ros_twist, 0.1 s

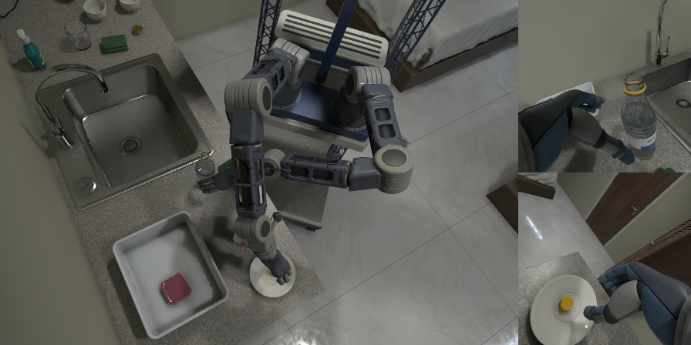R 809 16 128, -6 4 -100, 54 84 0, 46, tips 13 10 104, 18 69 105, 3 69 106, -11 69 102. L 600 -247 158, -28 -47 -84, -79 61 -7, 81, tips 12 11 103, 18 -90 104, 3 -90 105, -11 -90 102. Camera 1086 -96 1243, -45 -2 -89, -26 96 11

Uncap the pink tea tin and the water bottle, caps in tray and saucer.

right_twist: {linear: {x: 0.000, y: 0.001, z: 0.000}, angular: {x: 0.00, y: 0.00, z: 0.00}}
right_gripper: {position: 0.046}
right_thumb: {thumb_x: 0.000, thumb_y: 0.000, thumb_z: 0.000}
right_index: {index_x: 0.000, index_y: 0.000, index_z: 0.000}
right_middle: {middle_x: 0.000, middle_y: 0.000, middle_z: 0.000}
right_ring: {ring_x: 0.000, ring_y: 0.000, ring_z: 0.000}
left_twist: {linear: {x: 0.037, y: 0.052, z: 0.054}, angular: {x: 0.00, y: 0.00, z: 0.00}}
left_gripper: {position: 0.081}
left_thumb: {thumb_x: 0.000, thumb_y: 0.000, thumb_z: 0.000}
left_index: {index_x: 0.000, index_y: 0.000, index_z: 0.000}
left_middle: {middle_x: 0.000, middle_y: 0.000, middle_z: 0.000}
left_ring: {ring_x: 0.000, ring_y: 0.000, ring_z: 0.000}
